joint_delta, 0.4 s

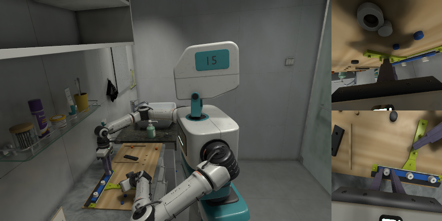R joints 84 41 -89 79 -94 86 -129, 545 -258 51, 0 0 -100, 22 97 0, 29. L joints 68 19 -101 107 14 -41 64, 458 -149 35, 48 -69 -54, 82 57 0, 0. Torso joints 378. Base. Camera 296 804 765, -11 -94 -33, -99 13 -7

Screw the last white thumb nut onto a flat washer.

R502497498499498502238481 L501497495493509500498500 B500500500
